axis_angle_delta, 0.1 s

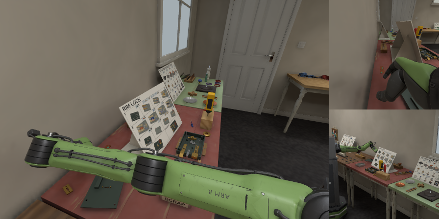R 217 -845 102, 1 -53 -85, -100 -3 0, 26, tips 15 18 125, 15 76 125, 6 43 75, -10 40 66. Base. Camera 360 -293 550, -69 -56 -45, -65 76 3

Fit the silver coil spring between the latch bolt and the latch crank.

position: 0.0 0.1 -0.5; rotation: 0.61 0.53 -0.59 0.1; gripper: 2.6; thumb: 0.0 0.0 0.0; middle: 0.0 0.1 0.0; ring: 0.0 0.0 -0.1
base: 0.0 0.0 0.0
